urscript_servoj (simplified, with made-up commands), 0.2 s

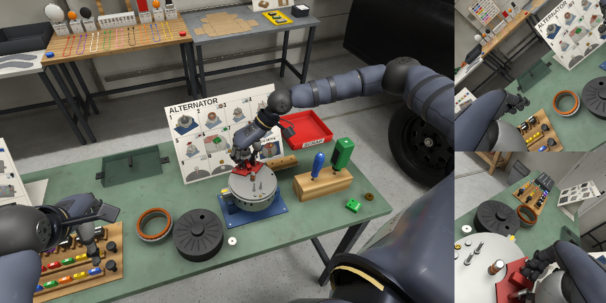R joints 82 34 -99 91 96 -42 -21, 544 -43 171, 0 0 -100, 30 95 0, 18, tips 15 30 125, 24 63 125, 6 64 125, -10 40 66, -21 39 59. L joints 108 92 -100 116 90 -60 5, 460 400 323, 0 0 -100, -94 34 0, 96, tips 15 12 123, 21 -106 124, 4 -106 125, -13 -107 122, -28 -104 102. Torso joints 839. Base. Camera 91 310 804, 59 -37 -71, -56 -82 -4
right: servoj([1.4317, 0.5943, -1.7202, 1.5863, 1.6803, -0.7258, -0.3735])
right: rq_move(206)
right: set_thumb([0.015, 0.030, 0.125])
right: set_index([0.024, 0.063, 0.125])
right: set_middle([0.006, 0.064, 0.125])
right: set_ring([-0.010, 0.040, 0.066])
right: set_little([-0.021, 0.039, 0.059])
left: servoj([1.8888, 1.6089, -1.7522, 2.0216, 1.5698, -1.0544, 0.0836])
left: rq_move(0)
left: set_thumb([0.015, 0.012, 0.123])
left: set_index([0.021, -0.106, 0.124])
left: set_middle([0.004, -0.106, 0.125])
left: set_ring([-0.013, -0.107, 0.122])
left: set_little([-0.028, -0.104, 0.102])
set_torso([0.839])
set_base([0.000, 0.000, 0.0000])

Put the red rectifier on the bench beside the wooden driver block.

right: servoj([1.4313, 0.5932, -1.7206, 1.5850, 1.6797, -0.7254, -0.3738])
right: rq_move(228)
right: set_thumb([0.015, 0.035, 0.125])
right: set_index([0.024, 0.058, 0.125])
right: set_middle([0.006, 0.059, 0.125])
set_base([0.000, 0.000, 0.0003])
